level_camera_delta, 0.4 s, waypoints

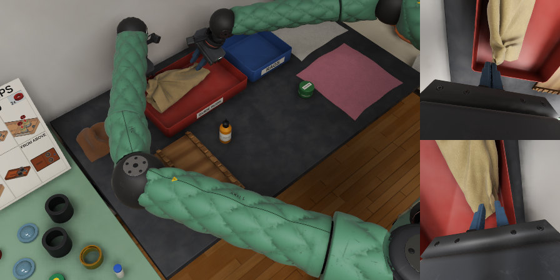R -47 1032 1073, -42 90 12, -58 -37 73, 22. L -217 1009 954, 0 100 0, 63 0 -78, 1. Base. Camera 1091, 0 81 59, 100 0 0

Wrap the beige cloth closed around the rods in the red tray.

R486482510485502478500 L499501500500500500502
